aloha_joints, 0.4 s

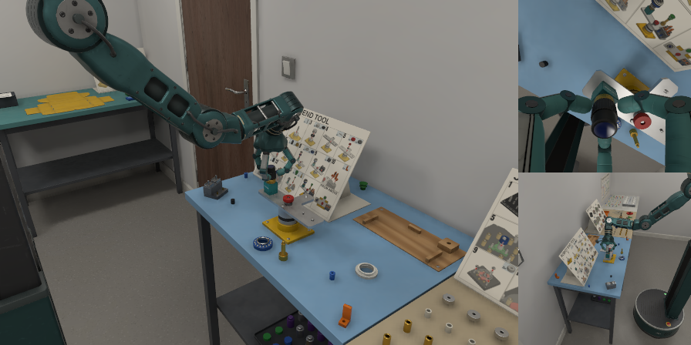R joints -5 38 58 40 -96 93, 573 109 992, 0 -1 -100, 11 -99 1, 37, tips 0 -26 137, 23 13 137, -23 13 136. Torso joints 844. Base. Camera -56 -765 1529, 50 75 -44, 83 -56 -2
[-0.080, 0.667, 1.004, 0.696, -1.667, 1.615, 0.25, 0.000, -0.026, 0.137, 0.023, 0.013, 0.137, -0.023, 0.013, 0.136, 0.844, 0.000, 0.000, 0.000]

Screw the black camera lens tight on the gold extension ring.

[-0.102, 0.865, 0.614, 0.593, -1.854, 1.051, 0.24, 0.000, -0.026, 0.137, 0.023, 0.013, 0.137, -0.022, 0.013, 0.136, 0.844, 0.000, 0.000, 0.000]
